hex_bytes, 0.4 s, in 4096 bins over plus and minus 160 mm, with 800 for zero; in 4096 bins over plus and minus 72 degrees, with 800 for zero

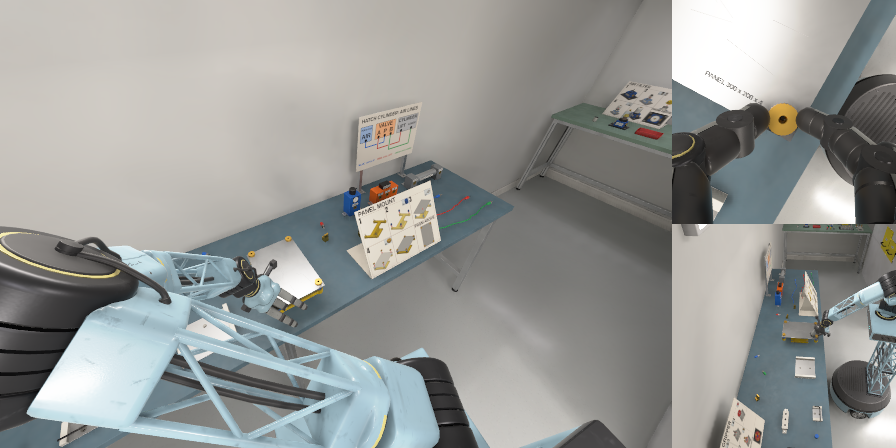R -205 804 488, 20 93 32, 85 -1 -52, 21, tips 0 -24 176, 30 96 175, 0 20 178, -30 96 176. Base. Camera 929, 0 68 74, 100 0 0

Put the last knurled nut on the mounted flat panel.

8098108088277DD7A8D6E8007B98108008107F88008508148008167F1800800800
